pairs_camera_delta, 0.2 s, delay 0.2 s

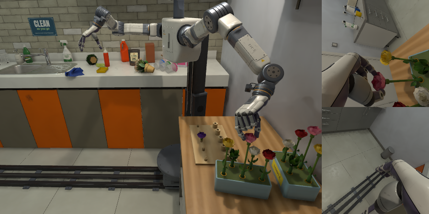R -441 -372 1276, 2 89 45, -92 19 -33, 96, tips 15 -12 123, 21 106 124, 4 106 125, -13 107 122, -28 104 102. L 309 99 699, 14 99 -1, 97 -14 22, 21, tips 16 -22 124, 14 -71 125, 6 -45 63, -10 -43 56, -22 -42 51. Camera 670, -2 -89 -45

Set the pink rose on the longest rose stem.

R: position x=+0 y=+0 z=+0 | L: position x=+0 y=-8 z=-3 grip=+5 thumb thumb_x=+0 thumb_y=+4 thumb_z=+0 index index_x=+0 index_y=-3 index_z=+0 middle middle_x=+0 middle_y=+0 middle_z=+0 ring ring_x=+0 ring_y=+0 ring_z=+0 little little_x=+0 little_y=+0 little_z=+0
